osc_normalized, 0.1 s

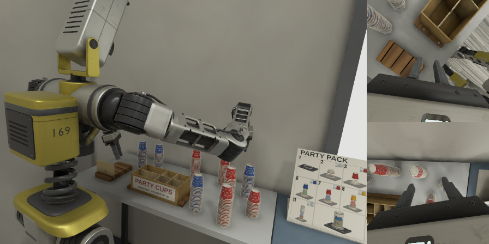R 623 -321 223, 37 15 -92, 37 -93 0, 69. L 344 157 141, 17 -26 -95, -84 -55 0, 30. Base. Camera -374 -617 555, 84 50 -22, 52 -85 7

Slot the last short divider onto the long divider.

[0.000, 0.000, 0.000, 0.000, 0.000, 0.000, -0.26, -0.015, 0.108, 0.000, -0.001, 0.000, -0.113, 0.45, 0.000, 0.000, 0.000]
